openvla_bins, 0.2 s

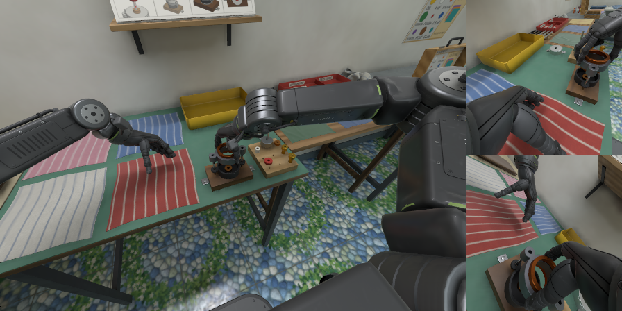R -16 -8 516, 0 70 71, -67 -53 52, 67, tips 12 0 105, 20 81 106, 5 80 106, -8 36 47, -18 36 43. L -213 18 520, 39 87 30, -35 44 -83, 81, tips 13 10 103, 18 -89 104, 3 -90 105, -11 -90 102, -24 -88 86. Base. Head -20 45. Camera 466, 0 -71 -71

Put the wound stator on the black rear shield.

128 129 129 128 128 128 165 128 128 128 128 128 128 128 128 128 128 128 128 128 128 128 128 128 128 128 128 128 255 128 128 128 128 128 128 128 128 128 128 128 128 128 128 128 128 128 128 128 128
